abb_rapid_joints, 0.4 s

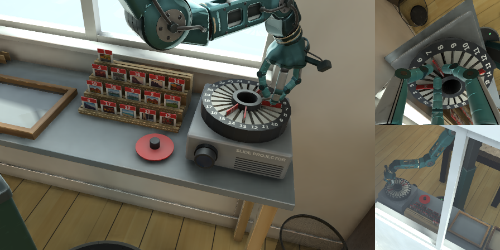R joints 15 22 74 -13 -60 -162, 543 -146 173, -4 -1 -100, -86 50 3, 21, tips 0 -19 153, 16 9 152, -16 9 153. Torso joints 838. Base. Camera -99 -412 591, 59 50 -63, 69 -72 7
MoveAbsJ [14.7,22.3,74.3,-12.6,-60.4,-162.4], vmax, fine, tool0;
g_MoveTo 21.2;
Set_thumb [0.0,-18.8,152.8];
Set_index [16.4,9.5,152.4];
Set_middle [-16.3,9.4,152.8];
Set_torso [838.3];
Set_base [0.0,0.0,0.0];

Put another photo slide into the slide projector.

MoveAbsJ [3.4,19.2,83.6,-30.0,-78.3,-130.2], vmax, fine, tool0;
g_MoveTo 20.5;
Set_thumb [0.0,-18.9,152.3];
Set_index [16.5,9.5,152.9];
Set_middle [-16.3,9.7,152.8];
Set_base [0.1,0.0,0.0];
